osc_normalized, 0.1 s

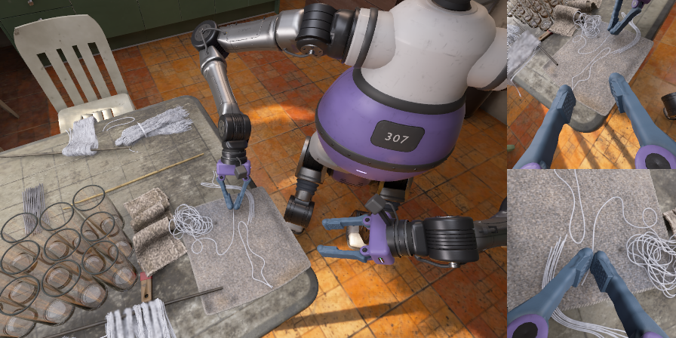R 392 -373 48, 59 16 -79, 26 -97 0, 0. L 480 -133 176, -3 -82 -57, -100 3 0, 45. Camera 757 -228 725, -59 -15 -80, -27 96 2

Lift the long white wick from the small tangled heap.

[0.000, 0.000, 0.000, 0.000, 0.000, 0.000, 0.95, 0.000, 0.000, 0.000, 0.000, 0.000, 0.000, 0.11]
